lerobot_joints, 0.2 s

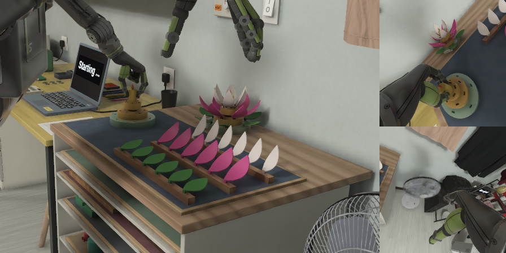R joints 80 79 -43 114 -98 93 -149, 420 -379 387, 0 -1 -100, 100 0 0, 96, tips 15 -12 123, 21 106 124, 4 106 125, -13 107 122, -28 104 102. L joints 36 115 -79 120 41 -18 65, 289 514 108, -1 0 -100, -97 -24 1, 18, tips 15 -28 124, 25 -61 125, 7 -61 124, -10 -42 56, -22 -42 51. Torso joints 455. Base. Camera 334 -1085 493, 9 95 -29, 100 -8 4
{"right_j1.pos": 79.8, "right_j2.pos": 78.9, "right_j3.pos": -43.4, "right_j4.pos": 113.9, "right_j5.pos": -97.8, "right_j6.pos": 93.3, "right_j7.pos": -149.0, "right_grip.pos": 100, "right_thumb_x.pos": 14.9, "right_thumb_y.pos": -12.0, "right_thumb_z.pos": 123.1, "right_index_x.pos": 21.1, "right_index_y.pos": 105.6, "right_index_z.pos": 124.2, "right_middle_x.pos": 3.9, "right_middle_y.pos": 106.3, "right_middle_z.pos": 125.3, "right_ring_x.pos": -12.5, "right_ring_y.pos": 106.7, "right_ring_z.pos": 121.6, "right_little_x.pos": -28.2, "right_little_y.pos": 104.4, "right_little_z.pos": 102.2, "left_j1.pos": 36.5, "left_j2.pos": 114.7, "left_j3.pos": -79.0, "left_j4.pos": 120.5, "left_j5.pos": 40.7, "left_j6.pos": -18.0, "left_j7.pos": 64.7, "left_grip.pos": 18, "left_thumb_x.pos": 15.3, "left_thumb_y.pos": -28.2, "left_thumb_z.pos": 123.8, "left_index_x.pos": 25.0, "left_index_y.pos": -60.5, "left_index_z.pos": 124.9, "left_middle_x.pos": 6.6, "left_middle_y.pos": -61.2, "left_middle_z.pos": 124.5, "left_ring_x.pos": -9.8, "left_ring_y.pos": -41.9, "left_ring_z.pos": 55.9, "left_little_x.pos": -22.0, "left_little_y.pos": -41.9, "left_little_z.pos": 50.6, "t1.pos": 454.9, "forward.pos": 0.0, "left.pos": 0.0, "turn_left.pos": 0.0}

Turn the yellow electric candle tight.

{"right_j1.pos": 79.9, "right_j2.pos": 78.8, "right_j3.pos": -43.4, "right_j4.pos": 113.9, "right_j5.pos": -97.8, "right_j6.pos": 93.4, "right_j7.pos": -148.9, "right_grip.pos": 100, "right_thumb_x.pos": 14.9, "right_thumb_y.pos": -12.0, "right_thumb_z.pos": 123.1, "right_index_x.pos": 21.1, "right_index_y.pos": 105.6, "right_index_z.pos": 124.3, "right_middle_x.pos": 3.9, "right_middle_y.pos": 106.3, "right_middle_z.pos": 125.3, "right_ring_x.pos": -12.6, "right_ring_y.pos": 106.7, "right_ring_z.pos": 121.6, "right_little_x.pos": -28.2, "right_little_y.pos": 104.3, "right_little_z.pos": 102.2, "left_j1.pos": 27.4, "left_j2.pos": 115.3, "left_j3.pos": -74.4, "left_j4.pos": 117.7, "left_j5.pos": 45.0, "left_j6.pos": -8.9, "left_j7.pos": 56.7, "left_grip.pos": 3, "left_thumb_x.pos": 17.3, "left_thumb_y.pos": -54.0, "left_thumb_z.pos": 114.1, "left_index_x.pos": 21.7, "left_index_y.pos": -47.6, "left_index_z.pos": 119.9, "left_middle_x.pos": 5.4, "left_middle_y.pos": -48.5, "left_middle_z.pos": 118.8, "left_ring_x.pos": -9.9, "left_ring_y.pos": -42.1, "left_ring_z.pos": 55.7, "left_little_x.pos": -21.7, "left_little_y.pos": -41.9, "left_little_z.pos": 50.5, "t1.pos": 454.7, "forward.pos": -0.2, "left.pos": 0.0, "turn_left.pos": 0.0}
